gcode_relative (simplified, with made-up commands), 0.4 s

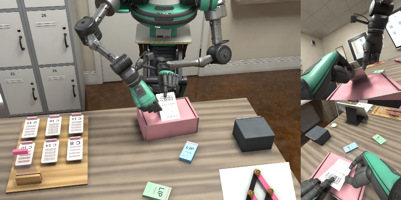R 578 -22 134, -45 42 -79, 88 38 -30, 12, tips 15 28 124, 15 66 126, 6 44 75, -10 40 67, -21 39 60. L 516 6 136, 87 2 -49, -46 -30 -84, 0, tips 15 -42 124, 17 -52 125, 7 -45 63, -10 -43 56, -22 -42 51. Base. Camera 1628 -25 937, -80 -2 -60, -3 100 0

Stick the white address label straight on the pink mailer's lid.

T1 G91 G1 X-3.9 Y21.2 Z-11.8 A0.0 B0.0 C0.0 S12.0
T2 G91 G1 X-10.7 Y-3.0 Z-26.2 A0.0 B0.0 C0.0 S0.1
